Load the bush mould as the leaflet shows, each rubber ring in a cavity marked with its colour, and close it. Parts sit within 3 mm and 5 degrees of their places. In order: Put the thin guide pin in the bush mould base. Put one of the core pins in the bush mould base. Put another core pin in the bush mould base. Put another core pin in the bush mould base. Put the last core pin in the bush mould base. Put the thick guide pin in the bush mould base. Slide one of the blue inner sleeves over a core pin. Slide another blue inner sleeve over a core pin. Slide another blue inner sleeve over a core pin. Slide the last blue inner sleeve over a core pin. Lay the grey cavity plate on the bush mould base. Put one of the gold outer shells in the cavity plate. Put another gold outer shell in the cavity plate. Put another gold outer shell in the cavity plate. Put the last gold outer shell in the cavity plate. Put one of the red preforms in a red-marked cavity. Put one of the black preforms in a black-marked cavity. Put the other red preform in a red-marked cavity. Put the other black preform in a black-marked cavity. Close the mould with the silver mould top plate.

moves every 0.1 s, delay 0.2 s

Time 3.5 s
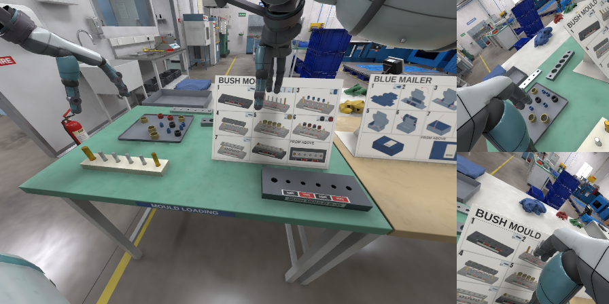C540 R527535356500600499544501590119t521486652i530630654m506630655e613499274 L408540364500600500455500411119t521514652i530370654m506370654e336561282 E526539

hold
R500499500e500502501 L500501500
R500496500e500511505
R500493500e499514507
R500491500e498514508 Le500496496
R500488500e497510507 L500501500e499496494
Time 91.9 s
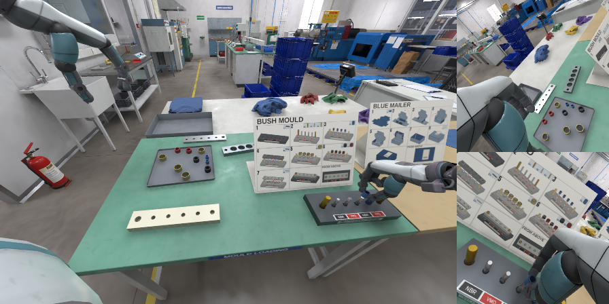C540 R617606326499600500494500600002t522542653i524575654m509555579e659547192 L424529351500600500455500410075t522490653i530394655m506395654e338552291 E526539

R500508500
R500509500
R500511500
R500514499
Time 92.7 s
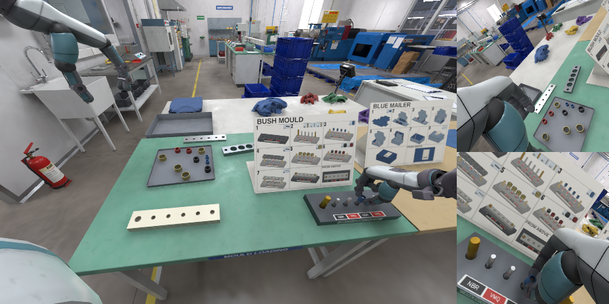C540 R617613325499600500494500600002t522542653i524575654m509555579e659550192 L424529351500600500455500410075t522490653i530394655m506395654e338553291 E526539

R500506500
hold
hold
Rt502507498i501492498
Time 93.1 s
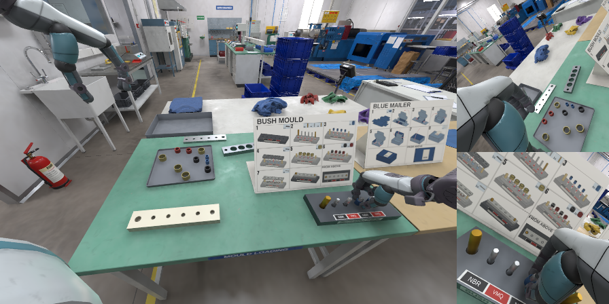C540 R617617325499600500494500600002t522542653i524575654m509555579e659551192 L424529351500600500455500410075t522490653i530394655m506395654e338553291 E526539

R500501500t501502499i500497499
Rt500499500i500501500
hold
R500497500i500501500
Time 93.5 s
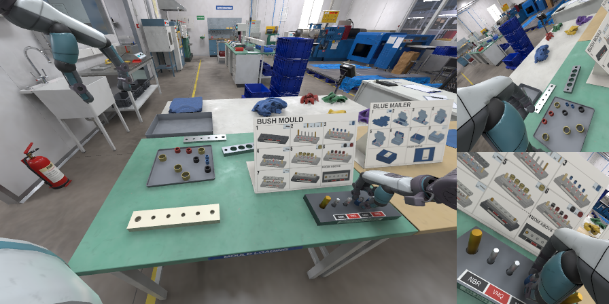C540 R617617325499600500494500600003t522542653i524575655m509555579e659551192 L424529351500600500455500410075t522490653i530394655m506395654e338553291 E526539

R499493500t500499500i500501500
R493483500t500497500i500503500e501492501
R485475499501501500500t500492500i499507500m500499504e501490502
R471472499501503500500t500490500i499509500m500500507e500493509
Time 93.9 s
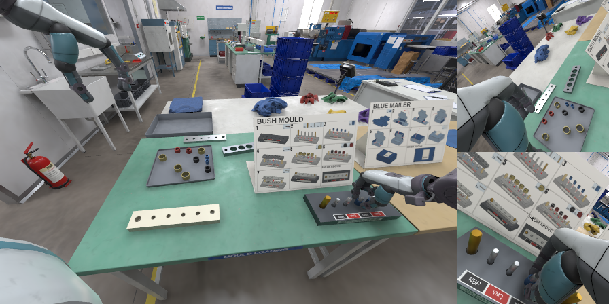C540 R617616326499600500494500600005t522540653i524577655m509555579e659551192 L424529351500600500455500410075t522490653i530394655m506395654e338552291 E526539

R458476499500505500500i499507500m500500507e499496519
R448480501499505500500t500495500i499504500m500500508e499498527
R445485501499505500500m500500507e497500533
R442489501500506500500e496502537
